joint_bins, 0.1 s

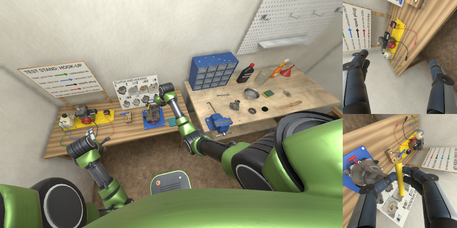R joints -15 23 86 11 -101 -52, 630 44 1139, 27 76 -60, 20 56 80, 7, tips 0 -13 144, 12 11 146, -12 12 146. L joints 26 -15 134 0 -109 0, 425 385 1147, 69 33 -65, -58 -28 -76, 126, tips 0 75 145, 12 -74 147, -12 -74 147. Torso joints 842. Base. Head -12 58. Camera 101 -13 1834, 52 -11 -85, -21 -98 0

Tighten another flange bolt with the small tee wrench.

121 124 134 121 130 161 0 128 128 128 128 128 128 128 128 128 128 128 128 128 128 128 255 128 128 128 128 128 128 128 128 128 128 128 128 128 128 128
